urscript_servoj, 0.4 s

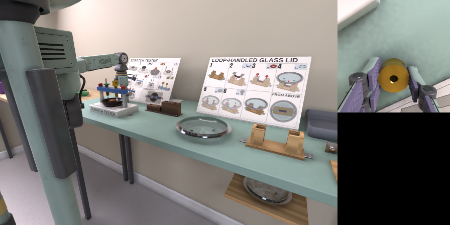R joints -53 103 91 65 78 94 32, 827 214 21, 1 0 -100, 70 72 1, 35. Torso joints 613. Base. Camera -67 -413 274, 89 33 -31, 34 -94 -2
servoj([-0.9184, 1.7906, 1.5803, 1.1269, 1.3683, 1.6467, 0.5533])
rq_move(181)
set_torso([0.613])
set_base([0.000, 0.000, 0.0000])

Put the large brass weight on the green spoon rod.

servoj([-0.9546, 1.8747, 1.5217, 1.1561, 1.3097, 1.7255, 0.5390])
rq_move(199)
